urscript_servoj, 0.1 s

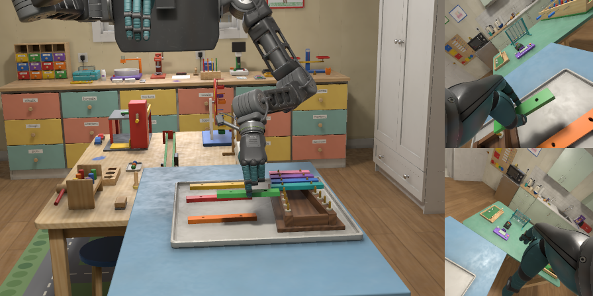R joints 90 20 -71 86 56 -91 60, 625 -28 498, 0 0 -100, 100 0 0, 96, tips 15 -12 123, 21 106 124, 4 106 125, -13 107 122. L joints 18 30 -35 96 14 -62 36, 567 202 109, 1 0 -100, -100 3 -1, 10, tips 15 -29 124, 15 -64 125, 7 -44 69, -10 -40 61. Torso joints 455. Camera 1924 67 555, -97 5 -24, 6 100 -2
servoj([1.5763, 0.3532, -1.2438, 1.4987, 0.9722, -1.5913, 1.0389]) # right
rq_move(0) # right
set_thumb([0.015, -0.012, 0.123]) # right
set_index([0.021, 0.106, 0.124]) # right
set_middle([0.004, 0.106, 0.125]) # right
set_ring([-0.013, 0.107, 0.122]) # right
servoj([0.3189, 0.5271, -0.6038, 1.6772, 0.2429, -1.0889, 0.6271]) # left
rq_move(227) # left
set_thumb([0.015, -0.029, 0.124]) # left
set_index([0.015, -0.064, 0.125]) # left
set_middle([0.007, -0.044, 0.069]) # left
set_ring([-0.010, -0.040, 0.061]) # left
set_torso([0.455])

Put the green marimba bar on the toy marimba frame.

servoj([0.2211, 0.6481, -0.5396, 1.8113, 0.2968, -1.1011, 0.6334]) # left
rq_move(255) # left
set_thumb([0.016, -0.041, 0.122]) # left
set_index([0.017, -0.052, 0.122]) # left
set_middle([0.007, -0.044, 0.067]) # left
set_ring([-0.010, -0.040, 0.058]) # left
